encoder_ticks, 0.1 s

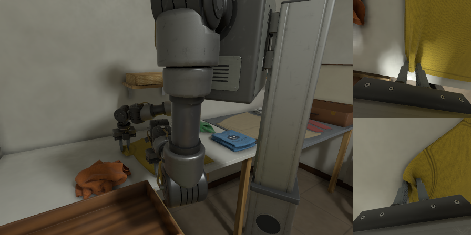R joints 33 -9 -24 52 7 -81 50, 604 -83 775, 13 -7 -99, -53 -85 -1, 23. L joints -1 0 -45 103 -2 -101 14, 300 21 774, 0 0 -100, -54 -84 0, 19. Torso joints 845. Base. Camera -87 583 1234, 46 -84 -29, -88 -48 0
2422,1940,1775,2640,2130,1129,2620,23,2033,2053,1537,3217,2028,894,2211,19,845,0,0,2048

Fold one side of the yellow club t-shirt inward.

2422,1943,1776,2637,2129,1125,2618,17,2035,2053,1529,3208,2029,898,2218,14,844,0,0,2048
